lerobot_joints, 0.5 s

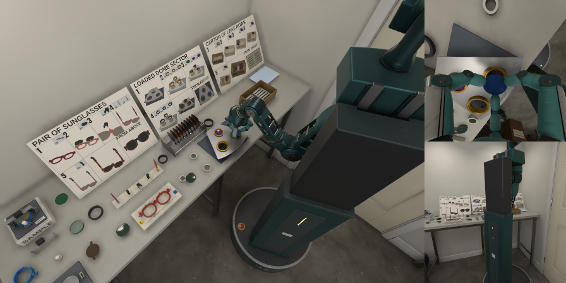R joints -84 10 128 -15 -100 -164, 145 356 62, 0 0 -100, -49 -87 0, 38, tips 0 -27 137, 23 14 136, -24 14 136. Torso joints 677. Base. Camera -548 277 965, 55 16 -82, 30 -95 2
{"j1.pos": -84.0, "j2.pos": 10.3, "j3.pos": 127.7, "j4.pos": -15.0, "j5.pos": -100.4, "j6.pos": -164.2, "grip.pos": 25, "thumb_x.pos": 0.0, "thumb_y.pos": -27.1, "thumb_z.pos": 136.5, "index_x.pos": 23.4, "index_y.pos": 13.5, "index_z.pos": 136.0, "middle_x.pos": -23.5, "middle_y.pos": 13.6, "middle_z.pos": 136.2, "t1.pos": 677.1, "forward.pos": 0.0, "left.pos": 0.0, "turn_left.pos": 0.0}

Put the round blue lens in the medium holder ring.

{"j1.pos": -84.2, "j2.pos": 8.5, "j3.pos": 125.4, "j4.pos": -15.0, "j5.pos": -96.3, "j6.pos": -163.0, "grip.pos": 16, "thumb_x.pos": 0.0, "thumb_y.pos": -25.1, "thumb_z.pos": 135.0, "index_x.pos": 19.9, "index_y.pos": 12.0, "index_z.pos": 134.5, "middle_x.pos": -20.0, "middle_y.pos": 12.1, "middle_z.pos": 134.7, "t1.pos": 677.1, "forward.pos": 0.2, "left.pos": 0.0, "turn_left.pos": 0.0}
